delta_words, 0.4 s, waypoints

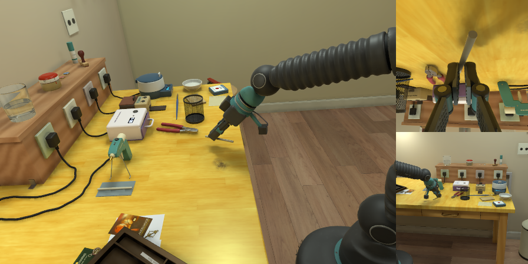R 15 442 704, -60 77 21, -31 2 -95, 6. Camera 489, -4 52 85, 100 8 0

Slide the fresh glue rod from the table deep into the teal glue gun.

R left 53 up 27 away 6 tipaway 4 ccw 25 tipright 5 close 6
